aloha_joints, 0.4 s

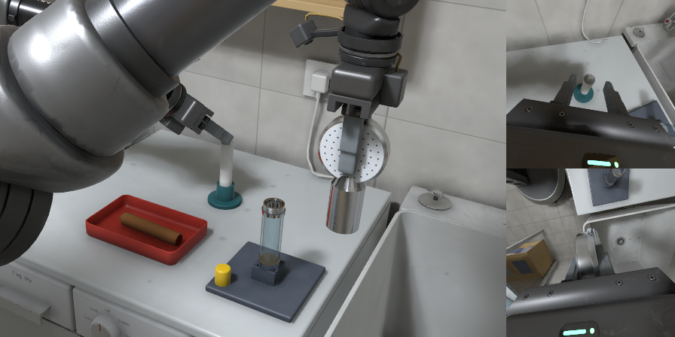R joints -34 141 34 107 -65 34 -133, 486 -388 305, 0 0 -100, 99 13 0, 24. L joints 90 7 -103 77 -39 -31 -54, 724 -35 158, 70 -31 -64, -41 -91 0, 50. Torso joints 770. Base. Camera -125 -603 608, 77 44 -46, 52 -85 6
[1.575, 0.123, -1.790, 1.341, -0.685, -0.543, -0.946, 0.46, -0.598, 2.458, 0.592, 1.865, -1.128, 0.596, -2.318, 0.21, 0.770, 0.000, 0.000, 0.000]

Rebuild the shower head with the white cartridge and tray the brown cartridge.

[1.545, 0.090, -1.811, 1.250, -0.631, -0.511, -0.996, 0.46, -0.597, 2.458, 0.592, 1.866, -1.129, 0.596, -2.318, 0.13, 0.770, 0.000, 0.000, 0.000]
